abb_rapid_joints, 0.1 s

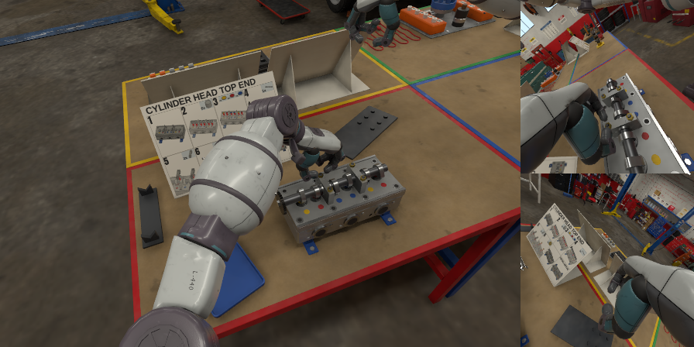R joints 151 51 -87 92 89 -82 31, 797 -257 363, 0 0 -100, 98 20 -1, 13, tips 24 35 134, 26 82 135, 9 55 92. L joints 131 41 -85 102 121 -70 -41, 673 26 153, 0 0 -100, 16 99 0, 6, tips 24 -39 133, 26 -77 135, 9 -54 93. Torso joints 327. Base. Camera 303 428 752, 58 -35 -73, -59 -80 -9
T_ROB_R: MoveAbsJ [151.2,51.1,-87.2,92.0,89.3,-81.7,31.2], vmax, fine, tool0;
T_ROB_R: g_MoveTo 13.2;
T_ROB_R: Set_thumb [23.5,34.7,133.5];
T_ROB_R: Set_index [25.9,82.0,135.5];
T_ROB_R: Set_middle [8.5,54.6,92.4];
T_ROB_L: MoveAbsJ [131.1,41.3,-84.6,101.5,120.7,-69.8,-40.9], vmax, fine, tool0;
T_ROB_L: g_MoveTo 6.5;
T_ROB_L: Set_thumb [24.3,-39.0,133.0];
T_ROB_L: Set_index [26.4,-77.3,134.9];
T_ROB_L: Set_middle [8.8,-54.4,93.1];
Set_torso [326.8];
Set_base [0.0,0.0,0.0];

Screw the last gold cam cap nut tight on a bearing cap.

T_ROB_R: g_MoveTo 13.3;
T_ROB_R: Set_thumb [23.6,34.2,133.5];
T_ROB_R: Set_index [25.5,82.7,135.4];
T_ROB_R: Set_middle [8.5,54.7,92.0];
T_ROB_L: MoveAbsJ [131.0,41.4,-84.5,101.5,120.8,-70.0,-41.2], vmax, fine, tool0;
T_ROB_L: g_MoveTo 0.0;
T_ROB_L: Set_thumb [24.3,-43.9,133.0];
T_ROB_L: Set_index [26.4,-73.9,134.8];
T_ROB_L: Set_middle [8.8,-54.5,93.3];
Set_base [0.2,-0.1,0.0];
